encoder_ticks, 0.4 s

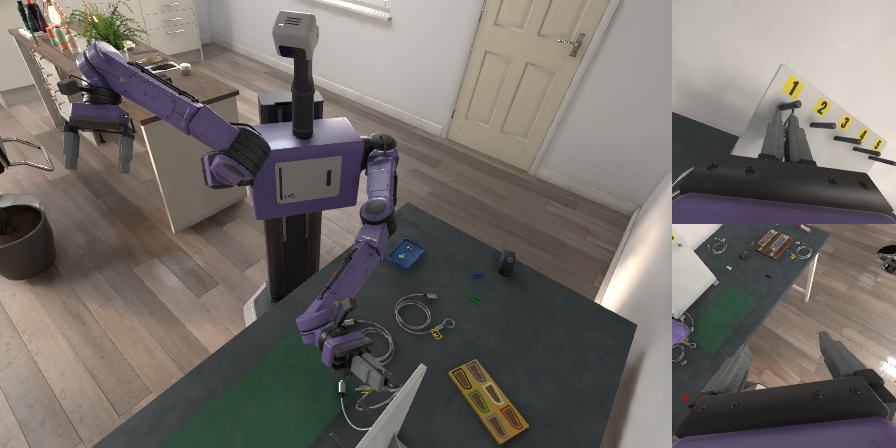R joints 124 -16 -133 118 148 -160 157, 252 -487 429, 63 -21 -75, -27 -96 4, 94. L joints 84 -16 70 36 -39 94 103, 750 -23 217, 89 34 31, 23 -91 34, 10. Torso joints 654. Base. Camera 1029 -244 886, -70 27 -66, 30 95 6
3464,1871,535,3387,3728,226,3837,94,3009,1867,2846,2455,1609,3115,3223,10,654,0,0,2048

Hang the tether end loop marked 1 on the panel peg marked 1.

3464,1871,535,3387,3728,226,3837,94,3006,1862,2846,2445,1607,3112,3230,36,654,0,0,2048
